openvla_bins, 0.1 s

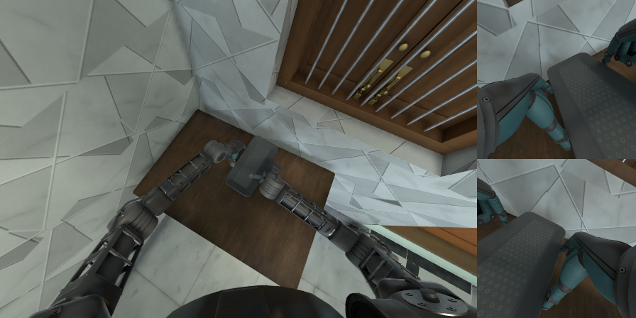R 141 63 811, -15 26 95, 55 -78 30, 72, tips 11 -13 122, 13 106 123, 7 43 74, -10 40 66. L 5 -15 842, 16 46 87, -54 78 -32, 72, tips 12 13 123, 14 -106 123, 7 -44 74, -10 -41 66. Base. Head -6 69. Camera 1605, 0 -36 -93

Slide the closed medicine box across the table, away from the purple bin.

128 128 128 128 128 128 186 128 128 128 128 128 128 128 128 128 128 128 128 128 128 128 128 128 128 186 129 127 128 128 129 128 128 128 128 128 128 128 128 128 128 128 128
